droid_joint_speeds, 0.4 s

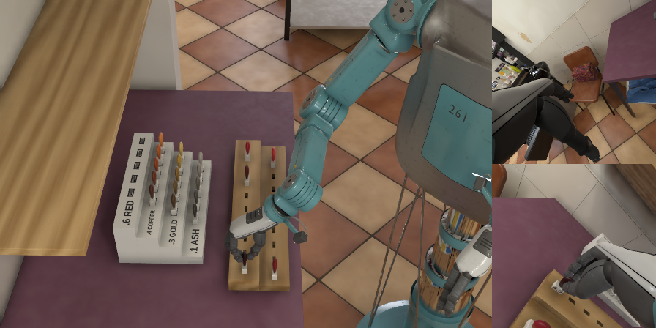R joints 27 24 -40 89 -7 -87 80, 504 -269 93, 5 -5 -100, 71 -70 7, 8, tips 16 35 125, 24 57 126, 6 58 125. L joints 27 33 -36 140 19 -109 51, 373 169 270, 0 0 -100, -100 0 0, 96, tips 15 12 123, 21 -106 124, 4 -106 125. Torso joints 479. Base. Camera 1169 433 1247, -51 -54 -67, -72 69 0

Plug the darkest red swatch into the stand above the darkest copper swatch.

[0.02, 0.04, 0.04, 0.13, 0.04, -0.11, -0.06, 1.00, 0.003, 0.038, -0.016, -0.004, -0.014, -0.009, -0.001, -0.011, -0.009, 0.00, 0.00, 0.00, 0.00, 0.00, 0.00, 0.00, 0.00, 0.000, 0.000, 0.000, 0.000, 0.000, 0.000, 0.000, 0.000, 0.000, 0.000, 0.000, 0.000, 0.000]
